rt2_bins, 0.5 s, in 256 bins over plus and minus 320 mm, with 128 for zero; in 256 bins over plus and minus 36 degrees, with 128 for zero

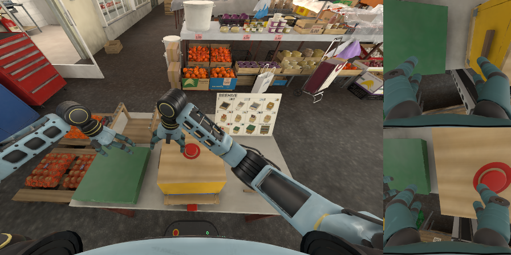R 412 97 1072, 0 20 -98, -1 -98 -20, 104, tips 19 -60 131, 19 60 132, -19 60 131, -19 -61 131. L 414 317 1031, -1 -20 -98, -1 -98 20, 104, tips 19 61 131, 19 -60 131, -19 -60 131, -19 60 131. Base. Head 0 50. Camera 131 1 1520, 64 0 -77, 0 -100 0

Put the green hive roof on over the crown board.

0 128 128 128 128 128 128 17 128 128 128 128 128 128 128 128 128 128 128 128 128 128 128 128 128 128 19 128 128 128 128 128 128 128 128 128 128 128 128 124 179 123 128 128
